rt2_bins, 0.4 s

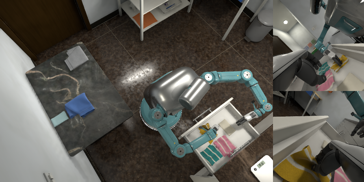R 476 132 641, 0 1 -100, -1 100 1, 3, tips 15 29 124, 21 46 124, 5 47 125. L 552 301 782, -2 -50 -87, 5 86 -50, 30, tips 15 -24 124, 21 -69 125, 4 -70 125. Base. Camera 409 -541 2409, -32 19 -93, 58 82 -3

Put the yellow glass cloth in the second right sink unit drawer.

0 128 127 128 128 128 128 210 127 113 130 130 152 133 127 145 131 128 128 128 128 128 128 176 128 128 128 128 128 128 128 128 128 128 128 128
